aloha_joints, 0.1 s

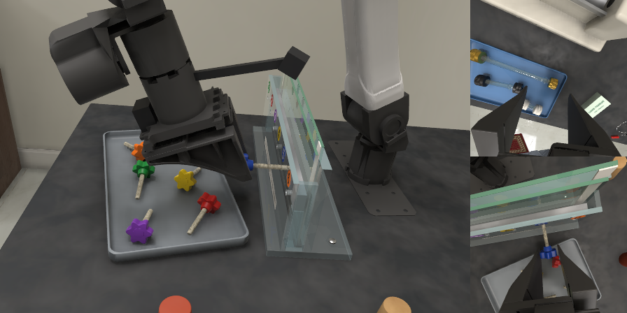R joints 15 20 99 82 83 18, 274 -208 76, -37 3 -93, 8 100 0, 31. L joints 1 28 73 82 91 4, 398 294 108, -6 1 -100, -7 100 1, 75. Camera 360 215 357, -15 -83 -53, -99 12 9
[0.012, 0.493, 1.270, 1.439, 1.581, 0.078, 1.00, 0.257, 0.356, 1.720, 1.431, 1.450, 0.318, 0.42]

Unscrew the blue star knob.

[0.011, 0.493, 1.270, 1.439, 1.581, 0.078, 1.00, 0.230, 0.353, 1.732, 1.421, 1.405, 0.273, 0.22]
